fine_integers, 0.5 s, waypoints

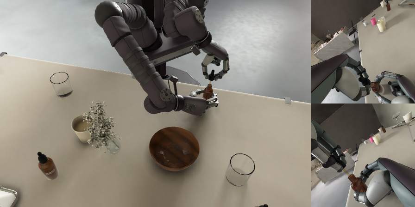R 582 -136 44, -35 87 -36, 92 38 1, 28, tips 17 18 140, 23 61 141, 7 60 141, -9 37 57, -23 36 52. L 577 -131 137, 0 -2 -100, -53 -85 2, 16, tips 15 -26 140, 23 -57 140, 6 -57 140, -9 -36 58, -23 -35 52. Camera 1112 -700 791, -59 35 -73, 51 86 -1
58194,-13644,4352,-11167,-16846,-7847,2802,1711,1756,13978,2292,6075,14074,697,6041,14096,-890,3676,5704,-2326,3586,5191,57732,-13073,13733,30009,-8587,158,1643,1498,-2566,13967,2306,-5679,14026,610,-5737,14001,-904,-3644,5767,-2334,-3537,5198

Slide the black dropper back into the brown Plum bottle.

58194,-13679,4041,-11217,-16838,-7790,1319,2021,6054,12565,1996,3995,13246,574,3932,13044,-888,3680,5697,-2326,3591,5191,57772,-13130,12849,30005,-8583,174,143,1598,-3472,13768,2250,-5007,13774,609,-5414,13877,-903,-3652,5769,-2338,-3542,5199
